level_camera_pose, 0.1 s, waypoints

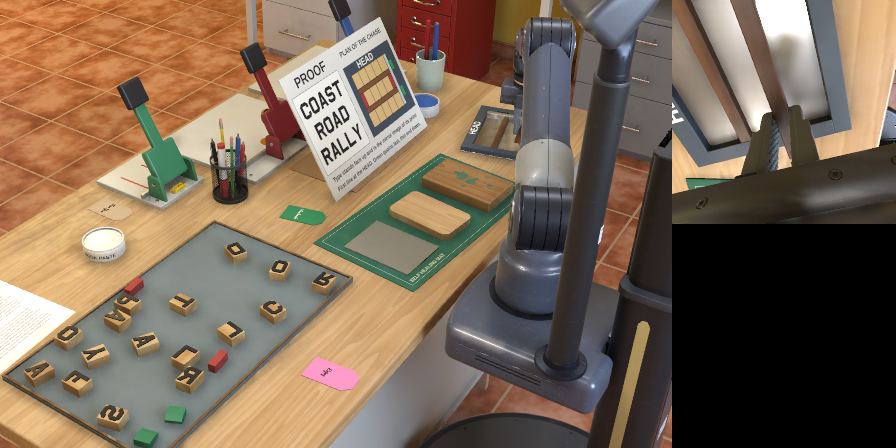R 447 1128 2022, 0 100 0, 94 0 -35, 13. Base. Camera 1189, 0 57 82, 100 0 0
R612782756500600500594500465013 B500500500

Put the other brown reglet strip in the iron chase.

R613783757500600501594500466008
